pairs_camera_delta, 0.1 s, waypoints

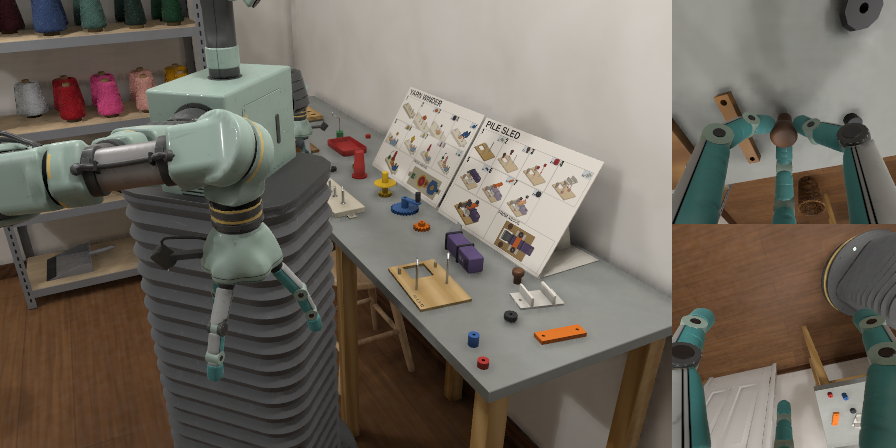R -109 133 740, 3 90 44, 37 -42 83, 142, tips 0 -82 147, 71 41 147, -71 41 147. L -125 -228 2069, 3 90 44, 63 32 -71, 22, tips 0 19 146, 17 -9 145, -16 -9 145. Base. Camera 732, -3 -90 -44

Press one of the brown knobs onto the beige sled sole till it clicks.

R: position x=+0 y=+1 z=+0 | L: position x=+0 y=+0 z=+0 rotation rx=+0.2 ry=+0.0 rz=+0.0 grip=-15 thumb thumb_x=+0 thumb_y=-19 thumb_z=-10 index index_x=-24 index_y=+14 index_z=-15 middle middle_x=+23 middle_y=+13 middle_z=-15 | base forward=+0 left=+0 turn_left=+0.0
